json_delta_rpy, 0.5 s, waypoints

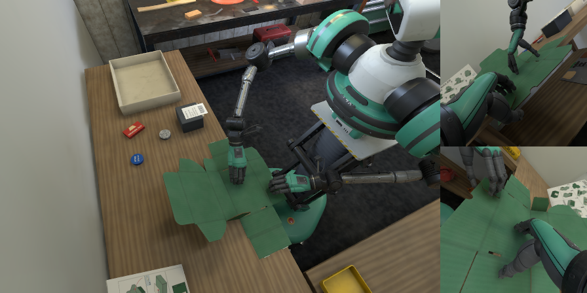R 414 -83 16, 8 0 -100, 22 98 1, 96, tips 15 -12 123, 21 106 124, 4 107 125, -13 107 122, -28 104 102. L 289 52 7, 47 -21 -86, -78 36 -52, 51, tips 15 -14 124, 21 -79 125, 5 -80 125, -12 -80 122, -28 -82 109. Base. Camera 686 294 867, -24 -51 -83, -92 40 3

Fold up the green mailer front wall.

{"right": {"position": {"x": -1.0, "y": -2.6, "z": -16.9}, "rotation": {"roll": -3.7, "pitch": 1.9, "yaw": -0.4}, "thumb": {"thumb_x": 0.3, "thumb_y": -0.7, "thumb_z": 0.4}, "index": {"index_x": 0.0, "index_y": -0.4, "index_z": 0.1}, "middle": {"middle_x": -2.3, "middle_y": 4.7, "middle_z": 0.9}, "ring": {"ring_x": 0.0, "ring_y": -0.1, "ring_z": 0.0}}, "left": {"position": {"x": 32.2, "y": -0.4, "z": 39.7}, "rotation": {"roll": 0.2, "pitch": 1.0, "yaw": 0.7}, "thumb": {"thumb_x": 0.0, "thumb_y": -2.1, "thumb_z": 0.1}, "index": {"index_x": 0.0, "index_y": 1.7, "index_z": 0.0}, "middle": {"middle_x": -0.2, "middle_y": 0.4, "middle_z": 0.4}, "ring": {"ring_x": 0.0, "ring_y": 2.5, "ring_z": 0.0}, "little": {"little_x": 0.0, "little_y": 2.5, "little_z": 0.0}}, "base": {"forward": -0.1, "left": 0.0, "turn_left": 0.0}}
